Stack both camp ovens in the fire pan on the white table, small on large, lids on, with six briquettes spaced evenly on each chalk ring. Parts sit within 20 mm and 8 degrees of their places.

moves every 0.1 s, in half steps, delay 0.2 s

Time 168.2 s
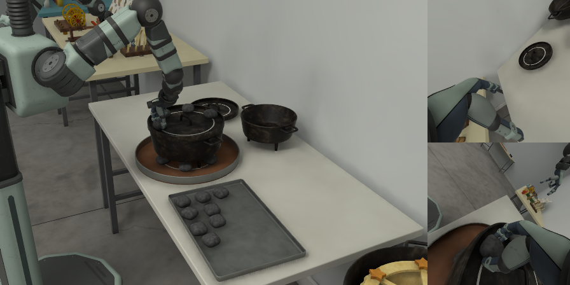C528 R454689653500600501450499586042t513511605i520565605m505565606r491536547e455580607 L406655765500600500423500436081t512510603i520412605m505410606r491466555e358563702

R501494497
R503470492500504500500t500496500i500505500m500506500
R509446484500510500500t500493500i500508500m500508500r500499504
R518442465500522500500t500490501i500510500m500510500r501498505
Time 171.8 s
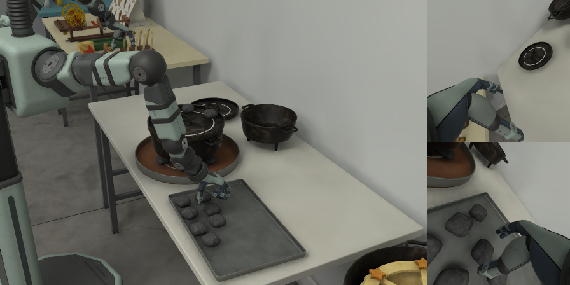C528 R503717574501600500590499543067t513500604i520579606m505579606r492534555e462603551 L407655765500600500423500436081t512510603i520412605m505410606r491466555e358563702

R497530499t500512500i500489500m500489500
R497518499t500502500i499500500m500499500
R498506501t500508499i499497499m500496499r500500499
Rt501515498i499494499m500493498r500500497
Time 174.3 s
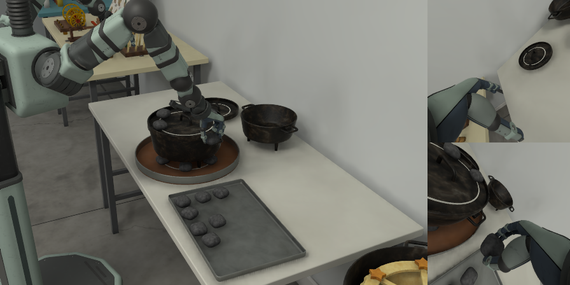C528 R501682616501600500571499570040t513514604i520566605m505566605r492536547e455575572 L406655765500600500423500436081t512510603i520412605m505410606r491466555e359563702

R492484604502476499500
R492504603500478500500
R493520595500480500500
R495538573501484502500
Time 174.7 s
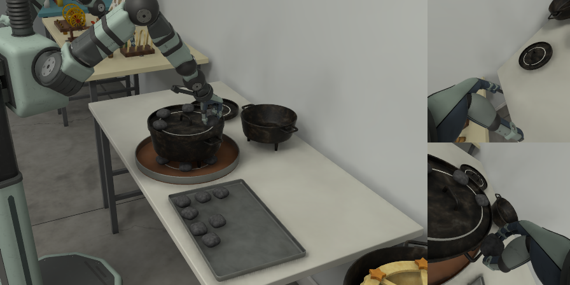C528 R500677638501600501558499581040t513514604i520566605m505566605r492536547e455574585 L406655765500600500423500436081t512510603i520412605m505410606r491466555e358563702

R498550548502490499500
R496548523502494499500
R497536508
R498518501
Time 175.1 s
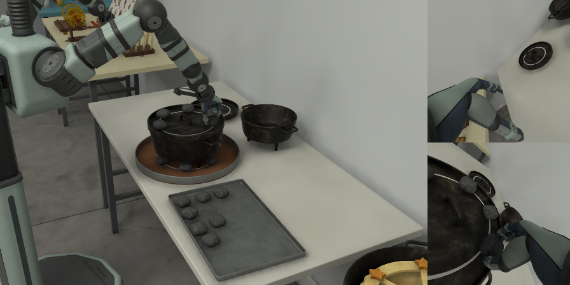C528 R500686652500600500550499587039t513515604i519566605m505566605r492536547e459581597 L406655766500600500423500436081t512510603i520412605m505410606r491466555e358563702

Rt501518496i500492499m499492498
Rt501517496
Rt501516496
Rt501516497m500493499
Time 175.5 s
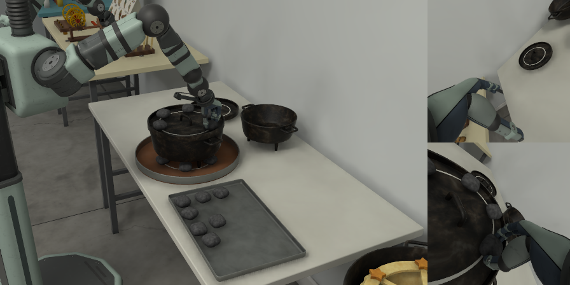C528 R500689653501600501549498587038t513515604i520566605m505565605r492536547e460585598 L406654765500600501423500436081t512510603i520412605m505410606r491466555e358563702

hold
Rt501510498i500496499m500496499
Rt500502500i500499500m500499500
R498504494t500499500i500501500m499500500
Rm500501500
Rt500499500i500501500
Ri500501500m500501500
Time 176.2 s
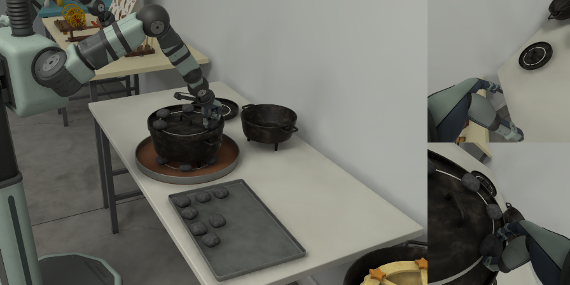C528 R500689653501600501549498587041t512513604i520567605m505566605r492536547e460585599 L406655765500600500423500436081t512510603i520412605m505410606r491466555e358563702

R497492493498502501500t500496500i500504500m500504500
R497464488500506500500t500491500i500509500m500509500r500499503
R494442479502514499500t500488500i500511500m500512500r500499504
R490442459502524499500t500489500i500509500r500500505
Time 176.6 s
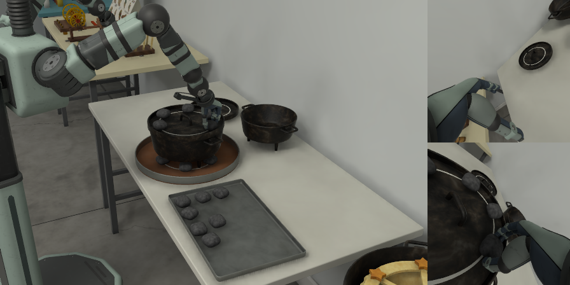C528 R500688652500600501550499587046t512511604i520569605m505569605r492536547e460585598 L407655765500600500423500436081t512510603i520412605m505410606r491466555e358563702

R488456442500534500500t500494500r500499505
R487474436500538500500i500501500r500499504
R488488438500538500500m501500500r500499503
R490496437500538500500
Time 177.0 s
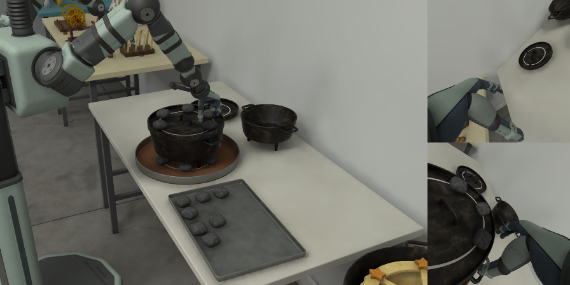C528 R498678643501600502566498575068t512499604i520580605m505580605r492534553e455575592 L406654765500600500423500436081t512510603i520412605m505410606r491466555e358563702

R489502435498538501500
R487504436498536501500
R487506436499536498500e496494489
R488510438499538498500e499498492
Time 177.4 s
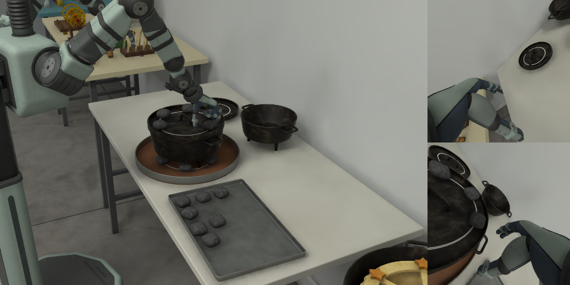C528 R496677630501600501584499555068t512499604i520579605m506580605r492534555e451570588 L407655765500600500423500436081t512510603i520412605m505410606r491466555e358563702

R488516438500538500500e503502501
R489522435500538500500
R489526435498536501500
R488532438498536501500
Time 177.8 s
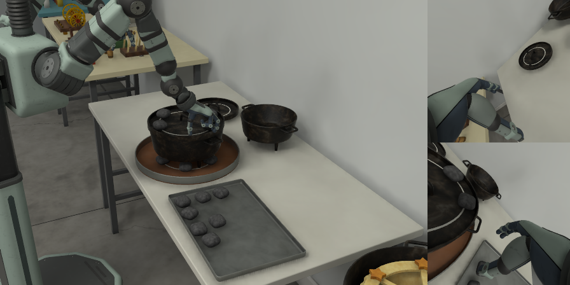C528 R494680617501600501595498530068t512499604i520579605m506580605r492534555e450569585 L406654765500600500423500436081t512510603i520412605m505410606r491466555e358563702

R488536438500538500500
R487542436500538500500
R487546436500538500500
R487548436500538500500
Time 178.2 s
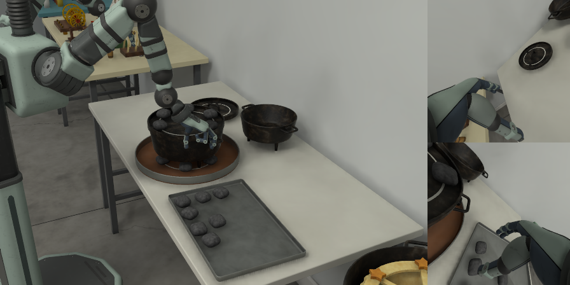C528 R491687604501600501600499503068t512499604i520579605m506580605r492534555e453572588 L406655765500600500423500436081t512510603i520412605m505410606r491466555e359563702

R490550437500538500500
R489550435500538500500
R487550436500538500500
R488548438500536500500
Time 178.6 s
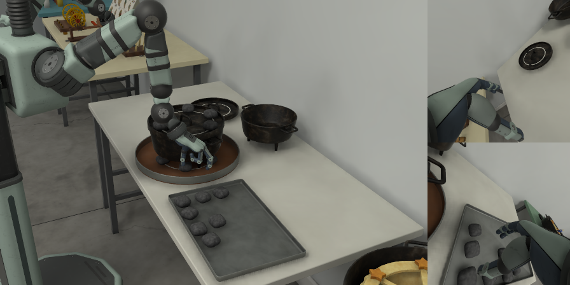C528 R489698591501600501597500475068t512499604i520579605m506580605r492534555e459581591 L406655765500600500423500436081t512510603i520412605m505410606r491466555e358563702

R488548438500536500500
R489546440500536500500
R490544444500534500500
R490536454500528500500
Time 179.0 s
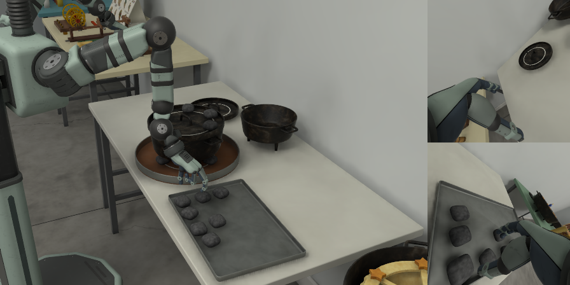C528 R487709578500600501587500451068t512499604i520579605m506580605r492534555e465592591 L406655765500600500423500436081t512510603i520412605m505410606r491466555e358563702

R493526466500520500500
R496512484
R496502495
hold
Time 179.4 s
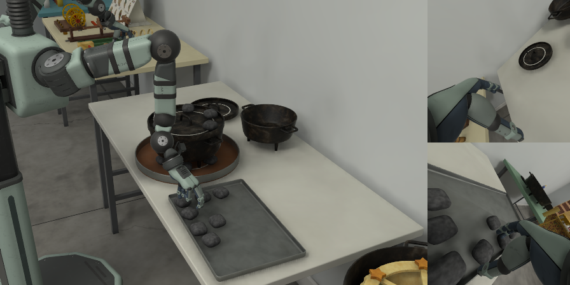C528 R486716569500600501576501436068t512499604i520579605m506580605r492534555e468600588 L407654765500600500423500436081t512510603i520412605m505410606r491466555e358563702

hold
hold
R499512498t500504500i500497500m500497500
R499526496500498500500t500507500i500493500m500493500
R499536496t500510500i500490500m500490500
